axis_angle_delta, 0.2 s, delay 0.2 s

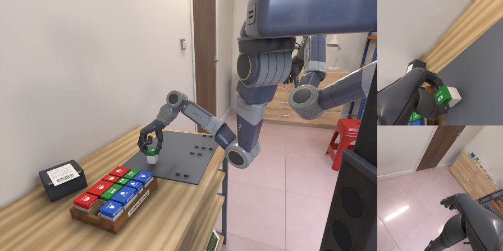R 533 -64 1058, 0 0 -100, 100 0 0, 96, tips 15 -12 123, 21 106 124, 4 106 125, -13 107 122, -28 104 102. L 305 565 854, -25 5 -97, -17 -98 0, 29, tips 15 -24 125, 24 -69 125, 6 -68 125, -10 -40 60, -21 -40 54. Base. Camera -450 377 1259, 93 4 -37, 2 -100 -5

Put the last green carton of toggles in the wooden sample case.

right position: 0.0 0.0 0.0; rotation: 0.72 -0.69 0.00 0.1
left position: -7.1 2.5 5.5; rotation: 0.44 -0.08 -0.90 4.2; gripper: 1.5; thumb: 0.1 -0.9 -0.2; index: -0.1 0.3 -0.1; middle: 0.0 0.4 -0.1; ring: 0.0 -0.1 -0.3; little: 0.0 -0.1 -0.2
base: 0.0 0.0 0.0
